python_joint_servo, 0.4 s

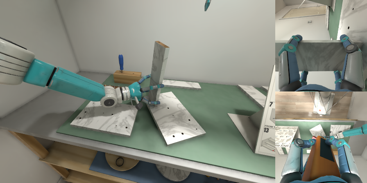R joints 117 29 -65 83 118 -103 29, 360 12 546, 0 0 -100, 56 83 0, 36, tips 0 -25 122, 24 0 122, 0 25 122, -26 0 122. L joints 46 34 -86 61 58 40 49, 570 108 126, 63 -77 0, -50 -40 -77, 116, tips 0 68 123, 68 0 122, 0 -61 126, -60 0 126. Torso joints 619. Base. Head 22 35. Camera 159 33 391, 77 30 -57, 37 -93 0
right.servo_j([2.044, 0.499, -1.141, 1.450, 2.057, -1.796, 0.515])
right.gripper.move(0.036)
right.move_thumb(0.000, -0.025, 0.122)
right.move_index(0.024, 0.000, 0.122)
right.move_middle(0.000, 0.025, 0.122)
right.move_ring(-0.026, 0.000, 0.122)
left.servo_j([0.807, 0.588, -1.499, 1.057, 1.004, 0.697, 0.853])
left.gripper.move(0.116)
left.move_thumb(0.000, 0.068, 0.123)
left.move_index(0.068, 0.000, 0.122)
left.move_middle(0.000, -0.061, 0.126)
left.move_ring(-0.060, 0.000, 0.126)
torso.move(0.619)
base.move(0.000, 0.000, 0.000)
head.move(0.377, 0.603)

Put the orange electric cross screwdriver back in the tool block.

right.servo_j([2.044, 0.500, -1.140, 1.449, 2.058, -1.798, 0.513])
right.gripper.move(0.022)
right.move_thumb(0.000, 0.012, 0.094)
right.move_index(-0.022, 0.000, 0.078)
right.move_middle(0.000, -0.021, 0.079)
right.move_ring(0.021, 0.000, 0.080)
left.servo_j([0.797, 0.516, -1.535, 0.913, 0.973, 0.767, 0.957])
left.gripper.move(0.101)
left.move_thumb(0.000, 0.013, 0.120)
left.move_index(0.021, 0.016, 0.121)
left.move_middle(-0.007, -0.014, 0.122)
left.move_ring(0.009, 0.013, 0.107)
